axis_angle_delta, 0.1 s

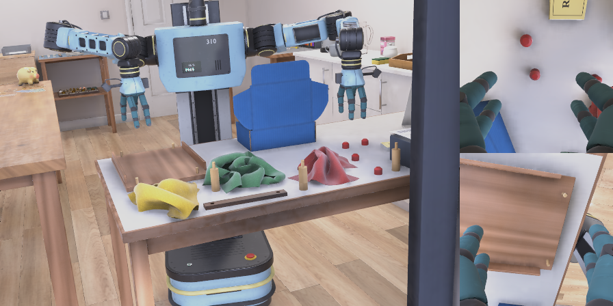R 398 -238 141, 0 0 -100, -93 -36 0, 112, tips 19 -66 131, 19 66 131, -19 66 131, -19 -66 131. L 474 427 117, 0 0 -100, 100 -2 0, 86, tips 19 51 131, 19 -51 131, -19 -51 131, -19 50 131. Base. Camera 2062 -114 491, -96 9 -28, 12 99 -7

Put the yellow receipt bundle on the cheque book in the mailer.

right position: 0.0 0.0 0.0; rotation: -0.64 -0.77 0.03 0.1; thumb: 0.0 0.1 0.0; index: 0.0 0.0 -0.1; middle: 0.0 0.0 0.0; ring: 0.0 0.0 0.0
left position: 0.3 2.7 0.0; gripper: 9.2; thumb: 0.0 0.5 0.0; index: 0.0 -0.5 0.0; middle: 0.0 -0.5 0.0; ring: 0.0 0.5 0.0
base: 0.0 0.0 0.0
